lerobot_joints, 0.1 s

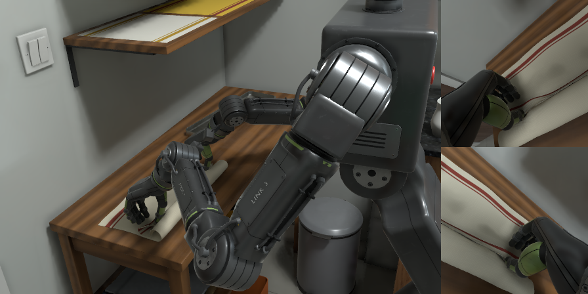R joints 21 26 -41 105 5 -76 48, 485 -147 24, 3 -1 -100, 100 -6 3, 21, tips 15 28 124, 21 63 125, 4 65 125, -12 63 122, -28 65 109. L joints 28 24 -50 100 7 -74 48, 499 95 24, 4 1 -100, -100 6 -4, 22, tips 15 -28 124, 21 -64 125, 4 -66 125, -13 -63 122, -28 -66 109. Torso joints 457. Base. Camera -39 849 680, 37 -81 -46, -92 -39 -5
{"right_j1.pos": 20.7, "right_j2.pos": 26.1, "right_j3.pos": -40.8, "right_j4.pos": 105.2, "right_j5.pos": 4.7, "right_j6.pos": -76.4, "right_j7.pos": 48.0, "right_grip.pos": 22, "right_thumb_x.pos": 14.9, "right_thumb_y.pos": 28.5, "right_thumb_z.pos": 123.8, "right_index_x.pos": 20.8, "right_index_y.pos": 63.2, "right_index_z.pos": 124.8, "right_middle_x.pos": 4.2, "right_middle_y.pos": 65.5, "right_middle_z.pos": 125.3, "right_ring_x.pos": -12.2, "right_ring_y.pos": 63.5, "right_ring_z.pos": 121.6, "right_little_x.pos": -27.8, "right_little_y.pos": 64.6, "right_little_z.pos": 109.3, "left_j1.pos": 28.1, "left_j2.pos": 23.5, "left_j3.pos": -49.8, "left_j4.pos": 100.2, "left_j5.pos": 7.3, "left_j6.pos": -73.6, "left_j7.pos": 48.3, "left_grip.pos": 22, "left_thumb_x.pos": 14.9, "left_thumb_y.pos": -28.4, "left_thumb_z.pos": 124.2, "left_index_x.pos": 21.0, "left_index_y.pos": -64.2, "left_index_z.pos": 125.0, "left_middle_x.pos": 3.8, "left_middle_y.pos": -65.8, "left_middle_z.pos": 125.2, "left_ring_x.pos": -12.6, "left_ring_y.pos": -63.2, "left_ring_z.pos": 121.6, "left_little_x.pos": -28.5, "left_little_y.pos": -65.9, "left_little_z.pos": 109.2, "t1.pos": 457.2, "forward.pos": 0.0, "left.pos": 0.0, "turn_left.pos": 0.0}

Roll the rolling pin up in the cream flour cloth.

{"right_j1.pos": 21.4, "right_j2.pos": 26.2, "right_j3.pos": -40.4, "right_j4.pos": 106.2, "right_j5.pos": 5.5, "right_j6.pos": -77.9, "right_j7.pos": 47.6, "right_grip.pos": 24, "right_thumb_x.pos": 14.8, "right_thumb_y.pos": 27.6, "right_thumb_z.pos": 124.8, "right_index_x.pos": 21.0, "right_index_y.pos": 66.3, "right_index_z.pos": 125.0, "right_middle_x.pos": 3.9, "right_middle_y.pos": 66.5, "right_middle_z.pos": 125.9, "right_ring_x.pos": -12.2, "right_ring_y.pos": 66.2, "right_ring_z.pos": 121.4, "right_little_x.pos": -27.3, "right_little_y.pos": 68.1, "right_little_z.pos": 109.7, "left_j1.pos": 28.8, "left_j2.pos": 23.6, "left_j3.pos": -49.4, "left_j4.pos": 101.2, "left_j5.pos": 8.0, "left_j6.pos": -75.0, "left_j7.pos": 47.9, "left_grip.pos": 23, "left_thumb_x.pos": 15.0, "left_thumb_y.pos": -28.4, "left_thumb_z.pos": 124.3, "left_index_x.pos": 21.0, "left_index_y.pos": -66.3, "left_index_z.pos": 125.2, "left_middle_x.pos": 3.8, "left_middle_y.pos": -65.7, "left_middle_z.pos": 125.2, "left_ring_x.pos": -12.5, "left_ring_y.pos": -65.6, "left_ring_z.pos": 121.9, "left_little_x.pos": -28.1, "left_little_y.pos": -67.4, "left_little_z.pos": 108.9, "t1.pos": 457.3, "forward.pos": 0.0, "left.pos": 0.1, "turn_left.pos": 0.0}
